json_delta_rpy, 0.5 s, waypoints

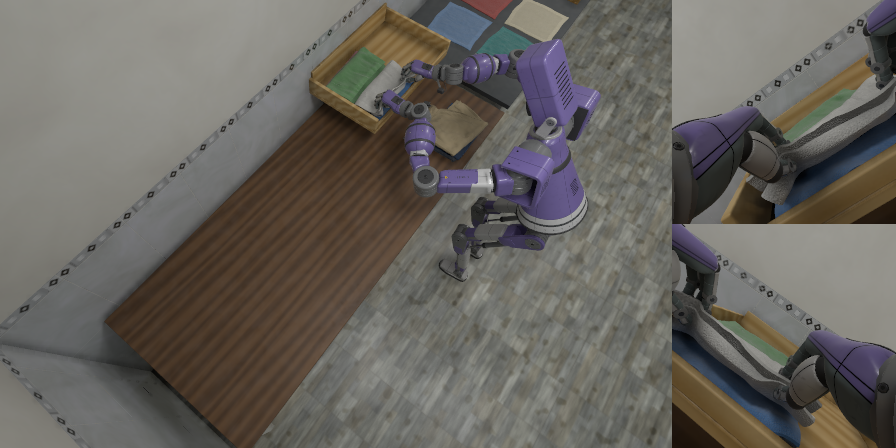R 692 -70 228, 55 12 -83, 81 18 56, 3, tips 15 37 124, 21 54 127, 5 54 125, -12 49 119. L 691 110 227, 56 -3 -83, -83 4 -56, 1, tips 20 -38 124, 25 -56 127, 4 -52 124, -12 -48 119. Base. Camera 141 1167 1583, 24 -33 -91, -79 -62 2

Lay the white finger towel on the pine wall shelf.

{"right": {"position": {"x": 0.0, "y": -0.1, "z": 0.1}, "grip": 0.47, "thumb": {"thumb_x": -0.5, "thumb_y": -22.1, "thumb_z": 0.1}, "index": {"index_x": -0.9, "index_y": 24.4, "index_z": -1.9}, "middle": {"middle_x": -0.6, "middle_y": 21.8, "middle_z": -0.5}, "ring": {"ring_x": -0.5, "ring_y": 24.9, "ring_z": 1.8}}, "left": {"position": {"x": 0.0, "y": 0.0, "z": 0.1}, "grip": 0.49, "thumb": {"thumb_x": -5.1, "thumb_y": 24.1, "thumb_z": 0.2}, "index": {"index_x": -5.0, "index_y": -22.1, "index_z": -1.7}, "middle": {"middle_x": -0.2, "middle_y": -24.8, "middle_z": 1.0}, "ring": {"ring_x": -1.0, "ring_y": -26.8, "ring_z": 2.4}}, "base": {"forward": 0.0, "left": -0.3, "turn_left": 0.0}}
